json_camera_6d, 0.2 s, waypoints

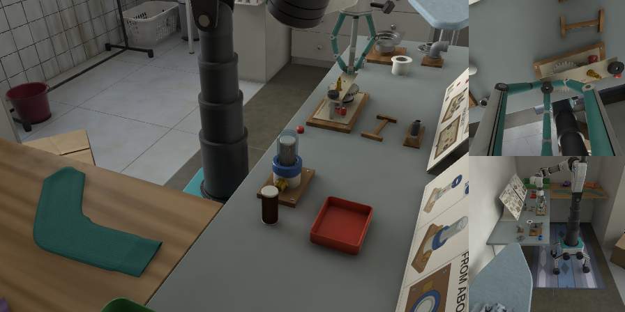R 304 -232 1148, 5 83 56, -96 19 -21, 20, tips 0 -16 198, 15 8 198, -14 8 199. Base. Camera 1377, -5 -83 -56
{"arm": {"position": [0.304, -0.232, 1.148], "rotation": [0.279, 0.530, -0.801, -0.959, 0.195, -0.206], "gripper": 0.020, "thumb": [0.000, -0.016, 0.198], "index": [0.015, 0.008, 0.198], "middle": [-0.014, 0.008, 0.199]}, "base": [0.000, 0.000, 0.000]}

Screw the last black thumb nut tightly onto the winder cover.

{"arm": {"position": [0.304, -0.231, 1.148], "rotation": [-0.346, 0.541, -0.766, -0.937, -0.157, 0.313], "gripper": 0.005, "thumb": [0.000, 0.002, 0.192], "index": [-0.010, -0.004, 0.188], "middle": [0.010, -0.007, 0.188]}, "base": [0.000, 0.000, 0.000]}
